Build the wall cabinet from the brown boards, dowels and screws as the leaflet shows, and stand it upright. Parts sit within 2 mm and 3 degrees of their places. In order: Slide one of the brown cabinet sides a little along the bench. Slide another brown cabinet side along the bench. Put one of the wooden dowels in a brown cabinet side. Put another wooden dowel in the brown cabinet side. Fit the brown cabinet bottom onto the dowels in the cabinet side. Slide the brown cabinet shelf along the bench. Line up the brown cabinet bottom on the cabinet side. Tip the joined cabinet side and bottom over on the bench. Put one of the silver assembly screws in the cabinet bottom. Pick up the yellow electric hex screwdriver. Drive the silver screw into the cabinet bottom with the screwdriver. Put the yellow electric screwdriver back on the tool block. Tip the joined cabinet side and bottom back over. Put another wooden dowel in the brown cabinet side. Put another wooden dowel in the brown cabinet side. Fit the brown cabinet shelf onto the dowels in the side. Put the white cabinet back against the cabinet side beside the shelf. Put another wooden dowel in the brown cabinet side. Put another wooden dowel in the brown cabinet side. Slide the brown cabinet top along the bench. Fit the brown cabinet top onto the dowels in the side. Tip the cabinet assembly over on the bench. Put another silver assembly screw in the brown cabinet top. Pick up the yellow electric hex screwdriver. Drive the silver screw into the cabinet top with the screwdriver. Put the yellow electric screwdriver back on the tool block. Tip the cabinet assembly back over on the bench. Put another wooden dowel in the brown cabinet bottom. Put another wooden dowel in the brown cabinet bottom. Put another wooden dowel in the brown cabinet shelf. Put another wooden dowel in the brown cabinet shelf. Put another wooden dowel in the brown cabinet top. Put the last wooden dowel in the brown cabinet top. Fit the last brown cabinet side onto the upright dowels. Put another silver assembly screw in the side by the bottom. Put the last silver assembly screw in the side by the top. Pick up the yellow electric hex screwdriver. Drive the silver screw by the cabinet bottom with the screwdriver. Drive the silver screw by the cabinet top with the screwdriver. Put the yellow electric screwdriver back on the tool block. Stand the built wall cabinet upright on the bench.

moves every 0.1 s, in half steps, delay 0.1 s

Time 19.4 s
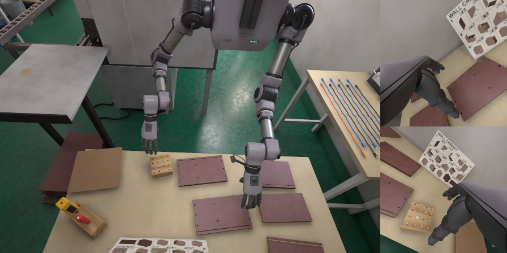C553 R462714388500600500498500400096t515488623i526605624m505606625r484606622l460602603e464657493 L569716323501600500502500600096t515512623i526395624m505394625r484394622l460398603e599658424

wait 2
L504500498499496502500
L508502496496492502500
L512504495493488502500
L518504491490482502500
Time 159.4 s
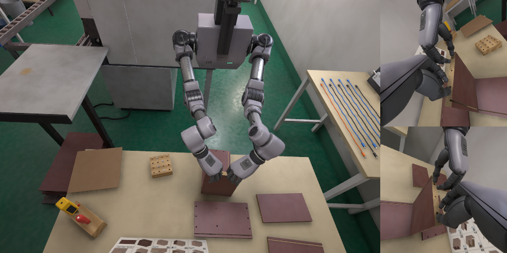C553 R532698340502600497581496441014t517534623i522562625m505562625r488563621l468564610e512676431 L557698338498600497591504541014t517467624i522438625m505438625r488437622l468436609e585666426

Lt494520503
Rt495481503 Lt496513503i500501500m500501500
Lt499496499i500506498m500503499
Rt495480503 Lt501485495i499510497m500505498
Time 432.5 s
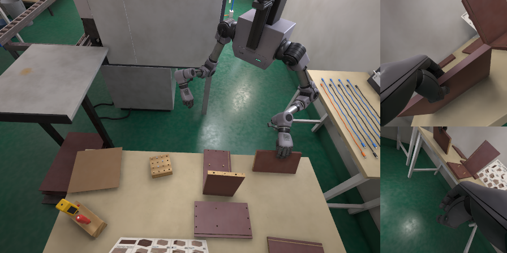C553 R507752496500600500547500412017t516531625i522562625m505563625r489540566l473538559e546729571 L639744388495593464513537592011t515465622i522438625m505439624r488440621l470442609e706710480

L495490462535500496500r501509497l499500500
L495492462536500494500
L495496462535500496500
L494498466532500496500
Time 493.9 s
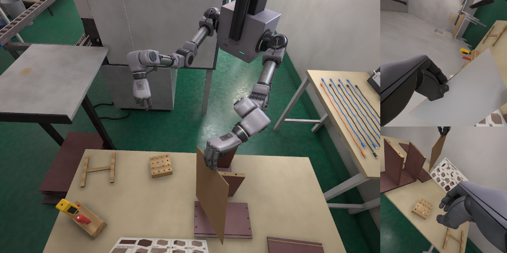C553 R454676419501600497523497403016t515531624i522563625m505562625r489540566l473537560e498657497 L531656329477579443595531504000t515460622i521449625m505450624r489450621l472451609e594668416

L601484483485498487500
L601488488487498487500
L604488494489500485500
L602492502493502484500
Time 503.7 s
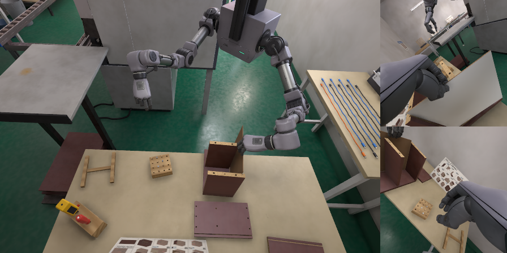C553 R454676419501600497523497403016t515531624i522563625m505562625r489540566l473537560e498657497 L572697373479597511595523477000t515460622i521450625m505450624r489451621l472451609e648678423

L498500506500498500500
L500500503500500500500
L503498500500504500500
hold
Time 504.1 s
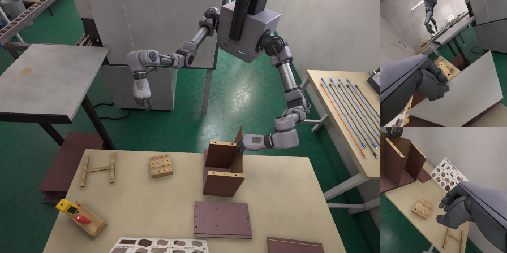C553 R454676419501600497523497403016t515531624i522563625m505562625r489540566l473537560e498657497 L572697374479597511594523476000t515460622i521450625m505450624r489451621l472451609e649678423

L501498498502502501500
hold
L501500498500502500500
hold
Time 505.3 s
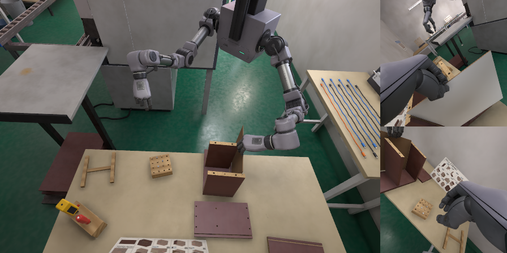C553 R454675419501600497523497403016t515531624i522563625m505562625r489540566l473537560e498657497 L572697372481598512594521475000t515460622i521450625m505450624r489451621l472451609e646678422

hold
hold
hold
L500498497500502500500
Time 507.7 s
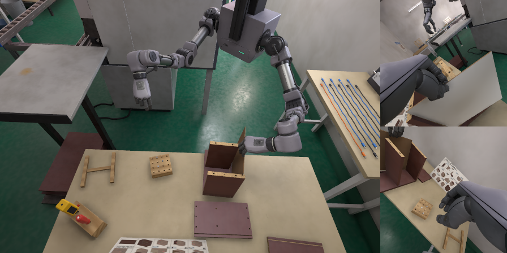C553 R454676419501600497523497403016t515531624i522563625m505562625r489540566l473537560e498657497 L573697371480597512594522473000t515460622i521450625m505450624r489450620l472451609e646677421

hold
L497498497
L498500499
L497500500
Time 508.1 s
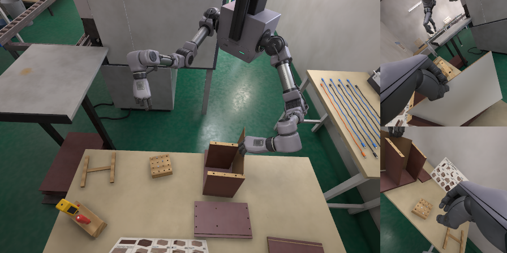C553 R454676419501600497523497403016t515531624i522563625m505562625r489540566l473537560e498657497 L573697370480597512594522473000t515460622i521450625m505450624r489450620l472451609e645678421

hold
L498498499
hold
hold
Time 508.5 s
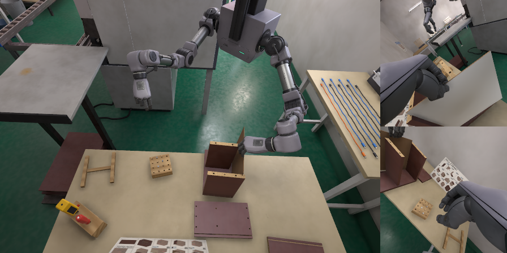C553 R454676419501600497523497403016t515531624i522563625m505562625r489540566l473537560e498657497 L573697370480597512594522473000t515460622i521450625m505450624r489451620l472451609e644678421

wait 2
L498498499500498500500t508456470i496536474r500504498
L497498500
L497500500500498500500
L496500499500498500500
L496498499500498500500
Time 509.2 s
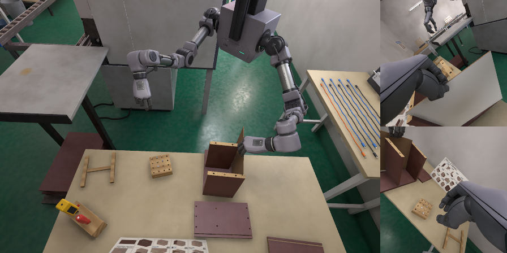C553 R454676419501600497523497403016t515531624i522563625m505562625r489540566l473537560e498657497 L572697370480597512594522475000t515460622i521450625m505450624r489451620l472451609e644678421

L497498497500498500500
L498498499501498498500
L497498500503498500500
L496498499502498501500
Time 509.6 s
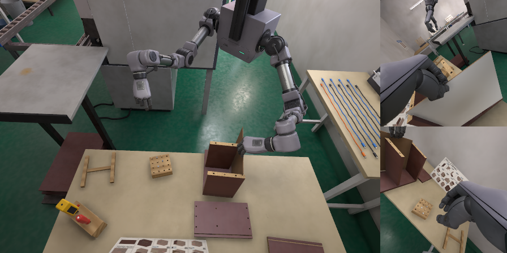C553 R454676419501600497523497403016t515531624i522563625m505562625r489540566l473537560e498657497 L571697370481597512595522476000t515460622i521450625m505450624r489451620l472451609e644678421

L496500499500496500500
hold
L497502500499498502500
L497502500499498502500
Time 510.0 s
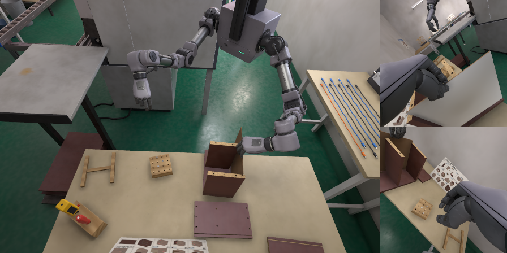C553 R454676419501600497523497403016t515531624i522563625m505562625r489540566l473537560e498657497 L571697370480597512595522478000t515460622i521450625m505450624r489451620l472451609e644679422

L497500500498498499500
L498500499498498499500
L498500499499498502500
L498500499499498502500
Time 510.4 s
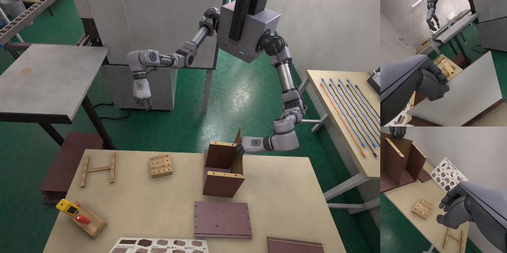C553 R454676419501600497523497403016t515531624i522563625m505562625r489540566l473537560e498657497 L570698370480597510596522480000t515460622i521450625m505450624r489451620l472451609e644679422

L497502500
L497504500500498500500
L500504500
L500504500
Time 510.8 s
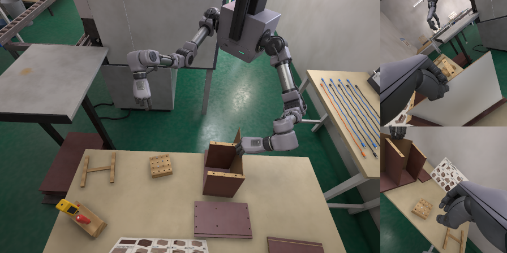C553 R454676419501600497523497403016t515531624i522563625m505562625r489540566l473537560e498657497 L570699370480597510596522481000t515460622i521450625m505450624r489451620l472451609e645680422

L500504500
L500504500
L501504498
L500504500
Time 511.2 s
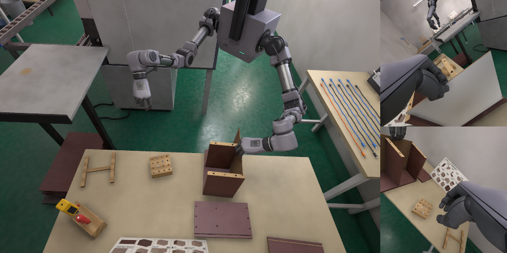C553 R454676419501600497523497403016t515531624i522563625m505562625r489540566l473537560e498657497 L570700370480597510596522481000t515460622i521450625m505450624r489451620l472451609e645680423

L498502499
hold
L500500500
hold
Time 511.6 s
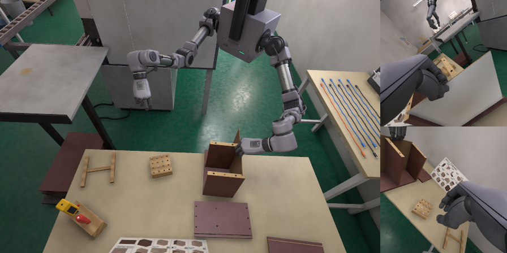C553 R454676419501600497523497403016t515531624i522563625m505562625r489540566l473537560e498657497 L570700370479597510596522481000t515460622i521449625m505450624r489451620l472451609e644680423

hold
hold
L500500497
hold
L500502497
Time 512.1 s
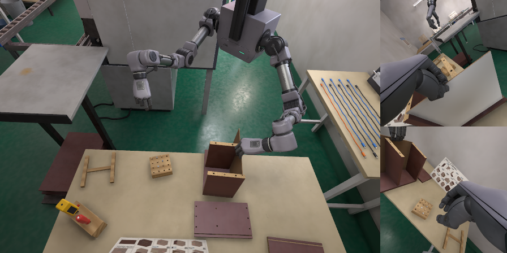C553 R454676419501600497523497403016t515531624i522563625m505562625r489540566l473537560e498657497 L570701370480597510596522481000t515460622i521450625m505450624r489451620l472451609e644680423

hold
L500502497
L500502497
hold
Lt505464480i497529482m500515490r500502499
L501500498t502487495i499511495m500505497r500501500
Lt500501500i500499500m500499500r500499500
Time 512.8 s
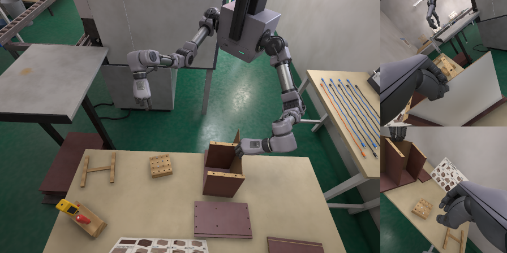C553 R454676419501600497523497403016t515531624i522563625m505562625r489540566l473537560e498657497 L570701370479597510596522481000t516461623i521449625m505450624r489450621l472451609e644681423

Ll500499500
Lr500499500l500498500
Lt500500499i500500499m500500499r500499500
Lt500502499i500498499m500497499r500497500l499496500
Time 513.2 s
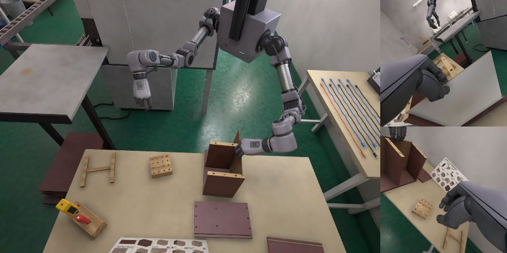C553 R454676419501600497523497403016t515531624i522563625m505562625r489540566l473537560e498657497 L570701369479597510596522481001t516463623i521447626m505448624r489449621l471450609e644681423

Lt500506500i501491499m500491500r499491500l498492500
Lt499511502i501487500m500488501r499489501l497488501
Lt499507502i501491500r499491501l498491500
Lt500502502i500497501m500496501r500495501l498493500
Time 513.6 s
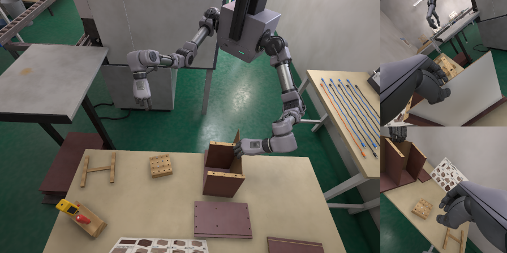C553 R454676419501600497523497403016t515531624i522563625m505562625r489540566l473537560e498657497 L570701369479597510596522481021t515472624i522436625m505437625r488438621l469439610e644681423

hold
Lt500498500r500499500
Lr500499500
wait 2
L500482500
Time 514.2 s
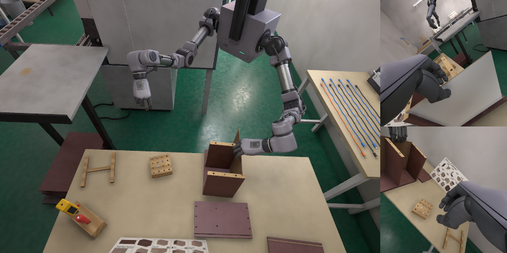C553 R454676419501600497523497403016t515531624i522563625m505562625r489540566l473537560e498657497 L570701369479597510596522481019t515470624i522436626m505436625r488435622l468435609e644681423

L500462500
L500446500
L495442506500498500500
L479460535500490497500
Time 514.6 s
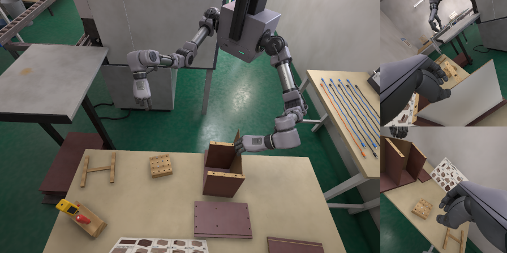C553 R454676419501600497523497403016t515531624i522563625m505562625r489540566l473537560e498657497 L569691370479597509596522482019t515470624i522436626m505436625r488435622l468435609e645677421

L463482563498482496500
L461500569498480496500
L468504554500484497500
L481502529
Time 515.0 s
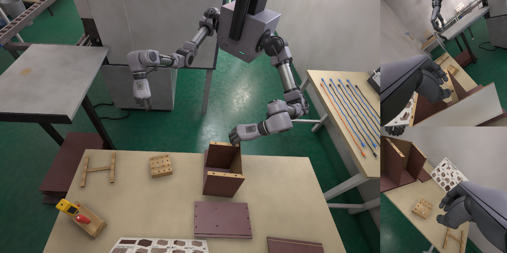C553 R454676419501600497523497403016t515531624i522563625m505562625r489540566l473537560e498657497 L562689382482598506598518494019t515470624i522436626m505436625r488435622l468435609e649681425

hold
L500500500500500500500
hold
hold
hold
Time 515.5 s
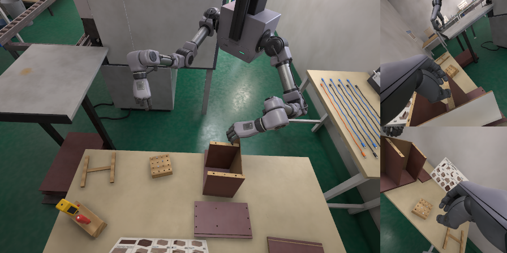C553 R454676419501600497523497403016t515531624i522563625m505562625r489540566l473537560e498657497 L561689383482598506598519495019t515470624i522436626m505436625r488435622l468435609e648682425

hold
B500500502
B501501508
B501502517
L501500498 B501503526
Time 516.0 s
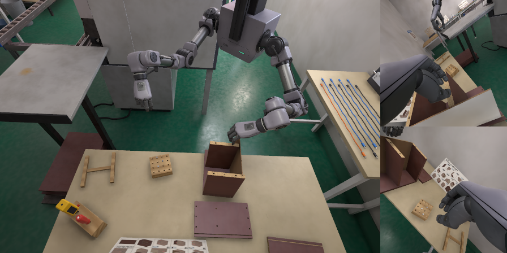C553 R457675416501600497525497403016t515531624i522563625m505562625r489540566l473537560e499657495 L565689382482598505598519497019t515470624i522436626m505436625r488435622l468435609e651682426

B501504534
B501506542
B502507550
B502508557
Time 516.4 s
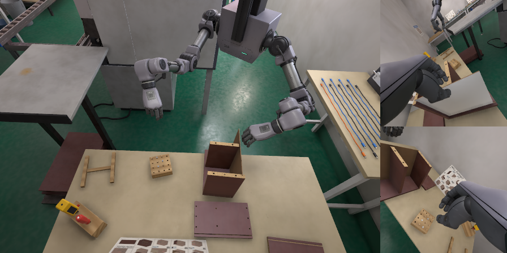C553 R474676399501600497537497407016t515531624i522563625m505562625r489540566l473537560e506657482 L585689379481598503598519509019t515470624i522436626m505436625r488435622l468435609e665682433

B502508563
B502509569
B502509573
B502510576
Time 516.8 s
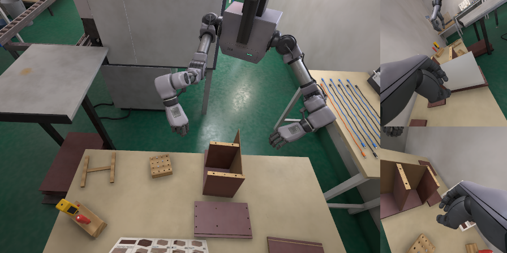C553 R506676376502600497554497416016t515531624i522563625m505562625r489540566l473537560e520657464 L619689378481598499594519528019t515470624i522436626m505436625r488435622l468435609e687682448

B502511581
B503511584
B503511582
B502511581
